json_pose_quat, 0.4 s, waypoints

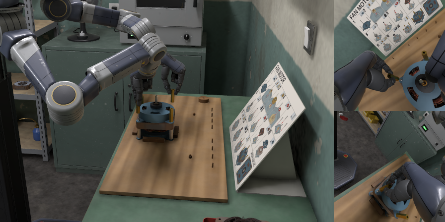R 435 -57 153, 0 0 -100, -39 92 0, 0, tips 15 37 124, 16 59 125, 7 45 64, -10 42 56, -22 42 51. L 544 57 153, 0 0 -100, -99 12 0, 1, tips 15 -35 124, 16 -56 125, 6 -45 63, -10 -43 56, -22 -42 51. Base. Camera 635 -1278 643, -8 92 -39, 100 9 2
{"right": {"position": [0.435, -0.057, 0.153], "rotation": [0.002, 0.202, -0.979, 0.001], "gripper": 0.000, "thumb": [0.015, 0.037, 0.124], "index": [0.016, 0.059, 0.125], "middle": [0.007, 0.045, 0.064], "ring": [-0.010, 0.042, 0.056], "little": [-0.022, 0.042, 0.051]}, "left": {"position": [0.544, 0.057, 0.153], "rotation": [0.002, 0.663, -0.749, 0.001], "gripper": 0.001, "thumb": [0.015, -0.035, 0.124], "index": [0.016, -0.056, 0.125], "middle": [0.006, -0.045, 0.063], "ring": [-0.010, -0.043, 0.056], "little": [-0.022, -0.042, 0.051]}, "base": [0.000, 0.000, 0.000]}

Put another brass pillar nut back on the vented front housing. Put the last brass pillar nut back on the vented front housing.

{"right": {"position": [0.436, -0.057, 0.144], "rotation": [0.002, 0.201, -0.980, 0.000], "thumb": [0.017, 0.053, 0.118], "index": [0.019, 0.043, 0.119], "little": [-0.021, 0.041, 0.052]}, "left": {"position": [0.543, 0.056, 0.144], "rotation": [0.002, 0.662, -0.749, 0.000], "gripper": 0.000, "thumb": [0.017, -0.051, 0.118], "index": [0.019, -0.039, 0.118], "middle": [0.006, -0.045, 0.062], "ring": [-0.011, -0.043, 0.056], "little": [-0.022, -0.042, 0.050]}}
